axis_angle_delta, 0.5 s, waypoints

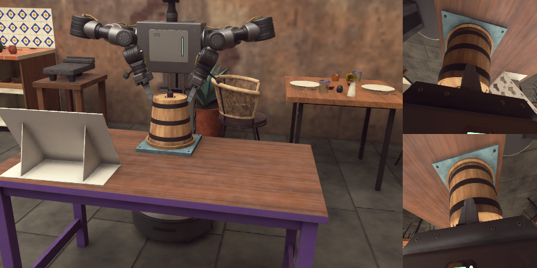R 476 0 967, 2 37 -93, -100 3 -1, 0. L 480 188 970, 0 -38 -92, 100 -3 1, 0. Base. Camera 2126 505 1380, -93 -15 -33, -16 99 2

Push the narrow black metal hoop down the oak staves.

right position: -0.5 -5.4 3.3; rotation: 0.83 0.54 0.12 0.8; gripper: 4.0
left position: -1.3 2.8 4.0; rotation: 0.91 -0.13 -0.39 9.9; gripper: 4.0
base: 0.0 0.0 0.0
